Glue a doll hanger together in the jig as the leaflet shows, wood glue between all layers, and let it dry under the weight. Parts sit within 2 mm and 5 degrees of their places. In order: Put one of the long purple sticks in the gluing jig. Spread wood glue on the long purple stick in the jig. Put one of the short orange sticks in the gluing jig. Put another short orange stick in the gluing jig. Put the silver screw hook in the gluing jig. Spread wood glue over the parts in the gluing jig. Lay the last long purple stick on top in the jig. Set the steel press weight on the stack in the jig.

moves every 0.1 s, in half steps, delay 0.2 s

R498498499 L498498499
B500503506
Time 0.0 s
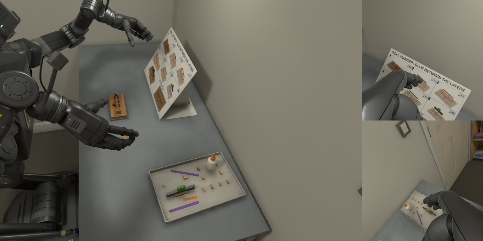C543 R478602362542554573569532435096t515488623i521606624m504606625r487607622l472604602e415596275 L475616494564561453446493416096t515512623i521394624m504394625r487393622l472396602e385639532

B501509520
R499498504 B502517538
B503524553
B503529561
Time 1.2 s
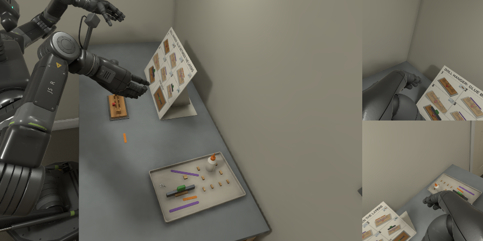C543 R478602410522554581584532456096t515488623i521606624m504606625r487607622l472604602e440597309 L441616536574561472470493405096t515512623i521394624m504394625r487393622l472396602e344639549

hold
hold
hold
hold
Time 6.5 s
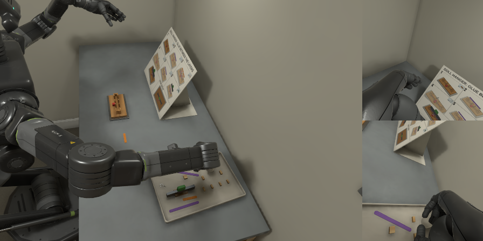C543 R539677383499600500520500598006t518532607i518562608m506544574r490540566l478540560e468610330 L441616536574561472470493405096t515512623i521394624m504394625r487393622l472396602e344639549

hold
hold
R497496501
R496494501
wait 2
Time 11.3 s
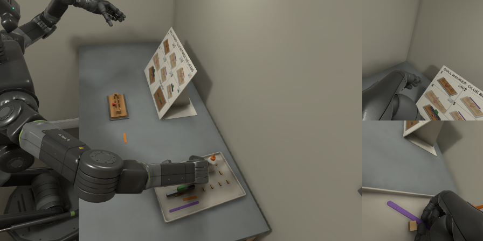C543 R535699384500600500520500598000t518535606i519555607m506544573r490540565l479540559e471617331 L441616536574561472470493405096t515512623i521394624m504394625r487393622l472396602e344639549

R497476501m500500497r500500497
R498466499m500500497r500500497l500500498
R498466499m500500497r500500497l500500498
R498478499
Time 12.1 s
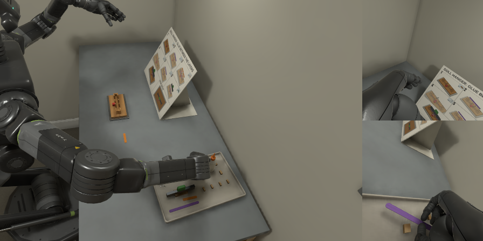C543 R535693384500600500520500598000t517535607i519555607m507544566r491540558l479540553e469615329 L441616536574561472470493405096t515512623i521394624m504394625r487393622l472396602e344639549

R496482486
R495464471500504500500
R495440450500506500500r500502499l500501499
R492424434500508500500
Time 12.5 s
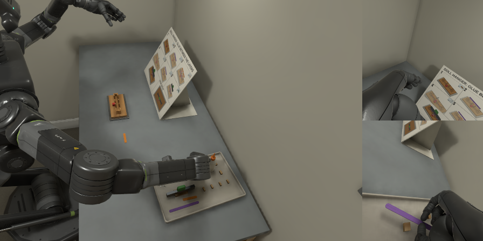C543 R535691382500600500520500598000t517535607i519555608m507545563r490541557l479541552e469615328 L441616536574561472470493405096t515512623i521394624m504394625r487393622l472396602e344639549

R486420420502508501500
R478426413503510503500
R465436407506510506500
R451450411510510509500
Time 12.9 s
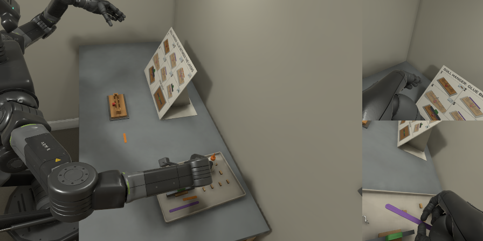C543 R533677369500600501526499597000t517535606i519555608m507545563r490543556l478542551e461615319 L441616536574561472470493405096t515512623i521394624m504394625r487393622l472396602e344639549

R429476435516506516500
R412500467523500520500
R410520513527492521500
R417530549527486519500e465564493
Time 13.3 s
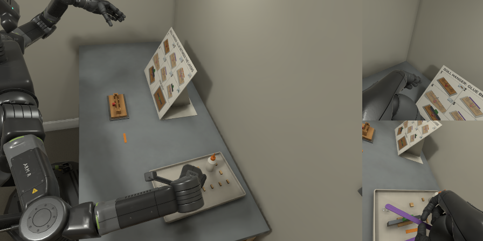C543 R523670354493599511532492595000t517535606i519555608m507545563r490543556l478542551e449632308 L441616536574561472470493405096t515512623i521394624m504394625r487393622l472396602e344639549

R429530578526482517500e480534498
R438528589525480514500e493520502
R445522598524478512500e506508506
R452518602522478509500e518500510
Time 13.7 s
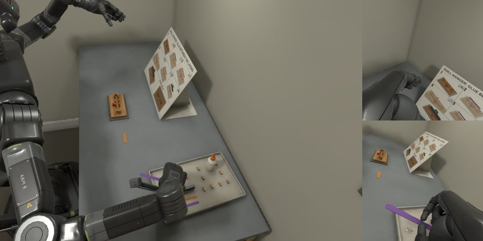C543 R507675365480594527524478594000t517535606i519555608m507545563r490543556l478542551e442646306 L441616536574561472470493405096t515512623i521394624m504394625r487393622l472396602e344639549

R457512606521476507500e529492516
R457510606520476504500e537494522
R460502603520476502500e538514531
R462502599518476502500e533544540
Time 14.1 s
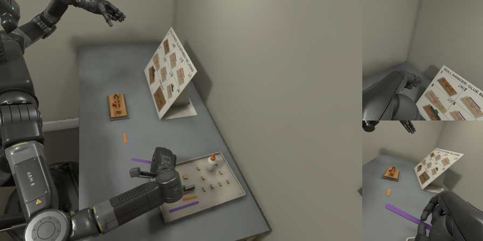C543 R497679386469588536511466593000t517535606i519555608m507545563r490543556l478542551e445647308 L441616536574561472470493405096t515512623i521394624m504394625r487393622l472396602e344639549

R461498601519474500500e535568555
R460494605517472499500
R457490608517470499500
R457488608516470497500
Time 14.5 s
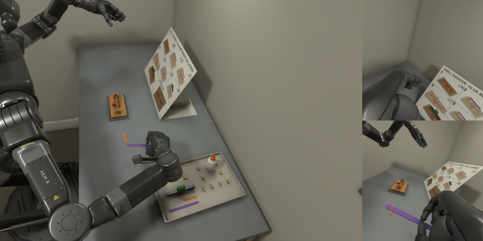C543 R489679406461583540495455589000t517535606i519555608m507545563r490543556l478542551e452653316 L441616536574561472470493405096t515512623i521394624m504394625r487393622l472396602e344639549

R453486607514468494500
R452484602515466492500t502508496i502492495
R451482600513464492500e537530600
R452482596513464492500e534520602
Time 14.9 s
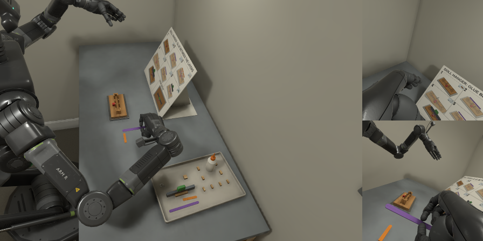C543 R480677428454580539475447581000t517535606i519555608m507545563r490543556l478542551e460667333 L441616536574561472470493405096t515512623i521394624m504394625r487393622l472396602e344639549

R450482591512464489500
R450484585511464487500
R450484576509464486500
R450484570509464486500
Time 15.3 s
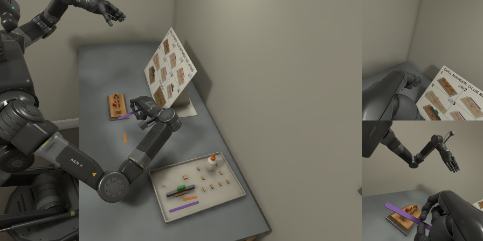C543 R471674446450580533452443566000t519535607i521554608m507545563r490543556l478542551e467672354 L441616536574561472470493405096t515512623i521394624m504394625r487393622l472396602e344639549

R452488562507466483500
R454490559507466483500
R455492555506466481500
R457494549504466480500
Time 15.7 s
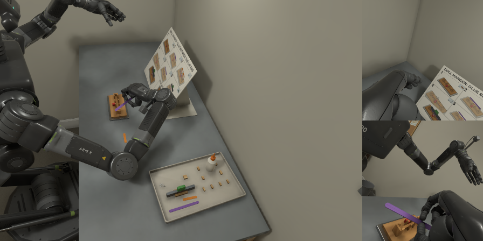C543 R461672460452584525432446549000t519535607i521554608m507545563r490543556l478542551e471672373 L441616536574561472470493405096t515512623i521394624m504394625r487393622l472396602e344639549

R459498543503466478500
R460502538501466477500
R462504534501466477500
R463506530501468477500e499468563
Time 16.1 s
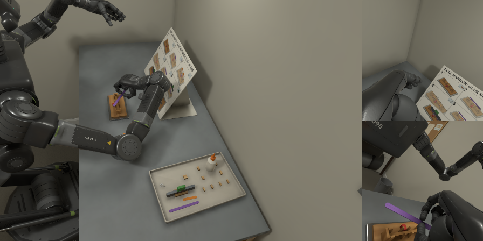C543 R453672470458589516415455529000t519535607i521554608m507545563r490543556l478542551e472668390 L441616536574561472470493405096t515512623i521394624m504394625r487393622l472396602e344639549

R469512526499470477500e502464553
R472516520500470475500e504458546
R475522517498470472500e503454543
R478526516498470472500e502454540
